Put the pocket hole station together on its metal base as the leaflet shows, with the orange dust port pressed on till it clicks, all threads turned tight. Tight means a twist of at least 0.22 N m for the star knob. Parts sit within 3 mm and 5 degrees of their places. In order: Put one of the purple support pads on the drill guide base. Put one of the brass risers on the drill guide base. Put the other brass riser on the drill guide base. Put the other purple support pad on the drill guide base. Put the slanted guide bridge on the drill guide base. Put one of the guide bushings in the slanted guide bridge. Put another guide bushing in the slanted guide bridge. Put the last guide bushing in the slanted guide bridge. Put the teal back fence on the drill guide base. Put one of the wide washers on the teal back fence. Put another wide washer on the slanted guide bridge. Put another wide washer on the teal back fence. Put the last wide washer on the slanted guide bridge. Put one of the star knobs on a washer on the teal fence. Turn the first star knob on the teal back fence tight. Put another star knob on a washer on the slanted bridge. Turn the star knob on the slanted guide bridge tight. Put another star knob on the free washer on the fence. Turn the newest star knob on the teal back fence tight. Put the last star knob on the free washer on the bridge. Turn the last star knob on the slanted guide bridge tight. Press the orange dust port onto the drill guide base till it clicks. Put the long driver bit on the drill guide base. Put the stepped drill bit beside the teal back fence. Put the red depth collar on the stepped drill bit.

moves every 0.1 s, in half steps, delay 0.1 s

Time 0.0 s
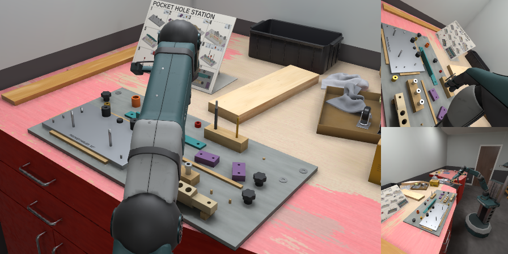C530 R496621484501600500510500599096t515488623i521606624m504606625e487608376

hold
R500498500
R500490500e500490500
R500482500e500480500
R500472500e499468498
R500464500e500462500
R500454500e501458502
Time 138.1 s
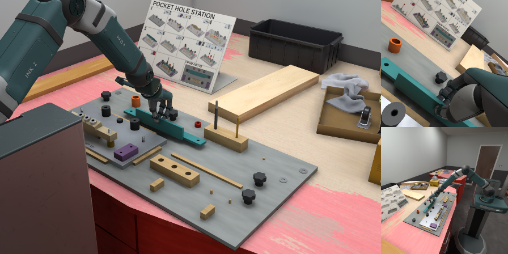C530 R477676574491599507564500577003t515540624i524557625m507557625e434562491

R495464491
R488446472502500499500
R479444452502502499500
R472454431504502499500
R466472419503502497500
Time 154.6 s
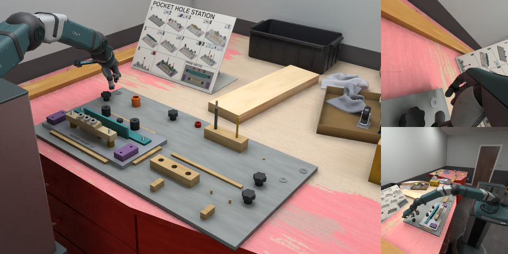C530 R434680642520598498509501600020t517523606i517571608m506543574e397596536

R506514511
hold
hold
hold
R500514500
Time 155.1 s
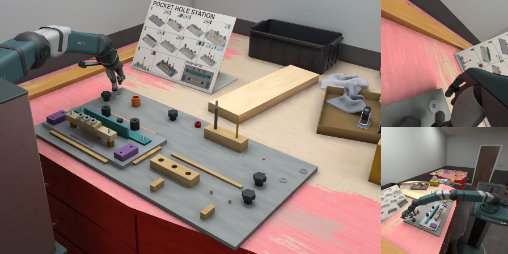C530 R436683645517598498512500599020t517522606i517571608m506543574e398606537

R500530500
R500536500
R498532501
R498518501
hold
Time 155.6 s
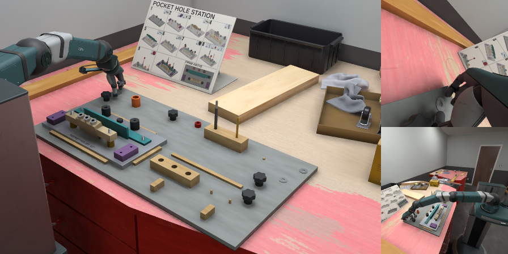C530 R436689645517598498512500599020t517522606i517571608m506543574e398611538

R499504498
hold
hold
Rt500505500i500496501
hold
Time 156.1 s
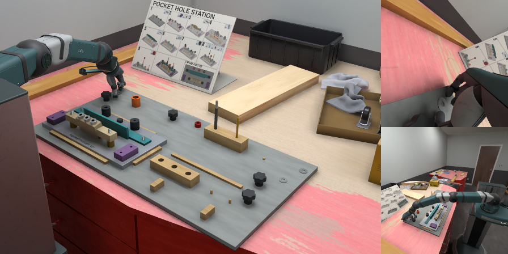C530 R436690645517598498512499599020t517522606i517571607m506543574e398612538

Ri500495500
Ri501495500
Ri500495500
Rt500501500i500495500
Rt501502500i501496500
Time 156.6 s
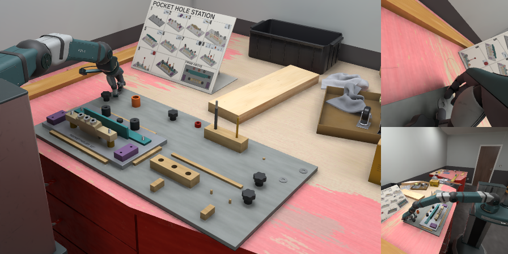C530 R436690645517598498512499599012t517527606i517565607m506543574e398612538

Rt501503500i501496500
Rt500503500i500496501
Rt500501500i500500501
Rt500501499i500498499m500500499
Rt500503498i500497498m500500497
hold
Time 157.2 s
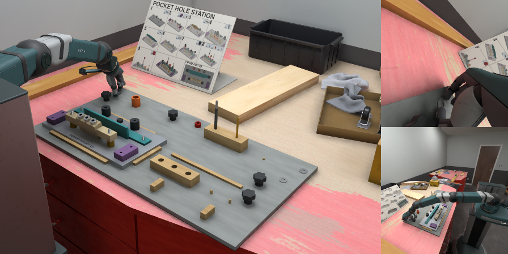C530 R435690645517598498512500599009t517529607i518563608m506543574e398612538

Ri501496499m500500497
Rm500500497
Rm500500497
hold
Rt500503499m500500497
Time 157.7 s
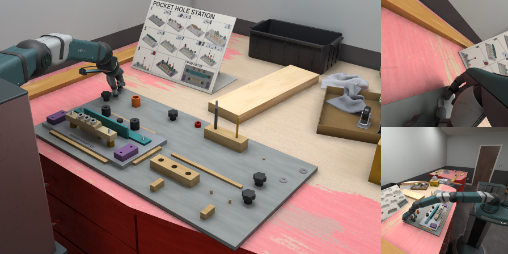C530 R436690645517598498512500599008t517530606i518563607m506543569e398612538

R500498500
R500490500
R499482498m500501498
R499474496
R493464486
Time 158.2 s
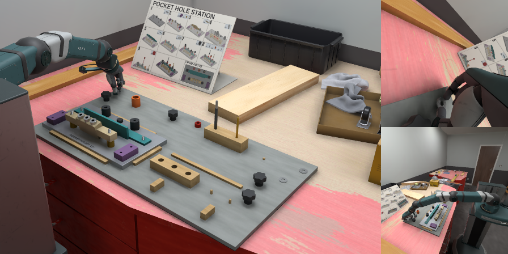C530 R435688645517598498512500599008t517530607i518563608m506544565e398610538

R483454470
R470454443500498500500
R456464420
R449476406
R448486404498498501500
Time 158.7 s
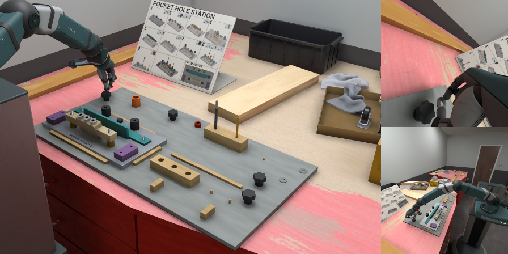C530 R429678632517598499511499599009t517530607i518563608m506544565e395584533

R448494404498496501500
R447498406498496501500
R449502407498496501500
R454506414
R463510435498498501500
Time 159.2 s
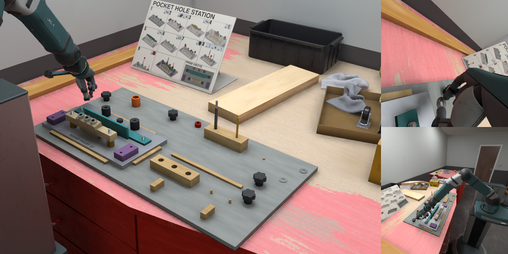C530 R416677608518598500508499600009t517530607i518563608m506544565e389562522

R475514458498498501500
R487512479
hold
hold
hold
R501506497498500501500
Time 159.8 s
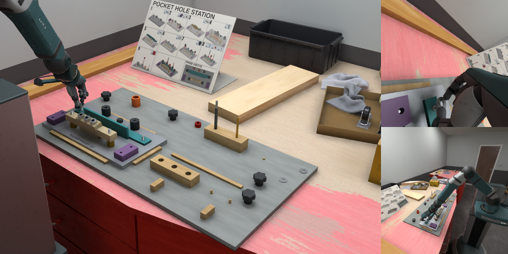C530 R411679600517598499507499600009t517530607i518563608m506544565e387557519

R504512492
R502512493497500499500
R501508497
R500506500
R500508500500500500500
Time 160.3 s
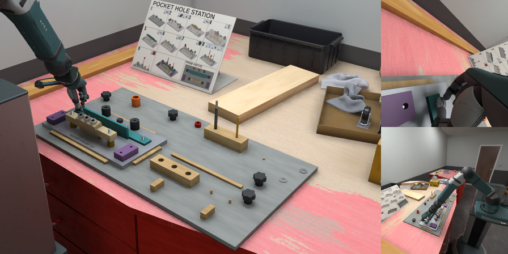C530 R412681599518598498507501600009t517530607i518563608m506544565e388558520

hold
hold
hold
R500506500
R500512500
R500512500
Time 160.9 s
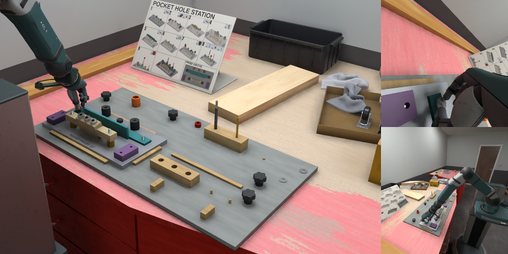C530 R412682599518598498507501600009t517530607i518563608m506544565e388559520

R500504500
hold
hold
Rt501502499i500497499
Rt500501500i500499500
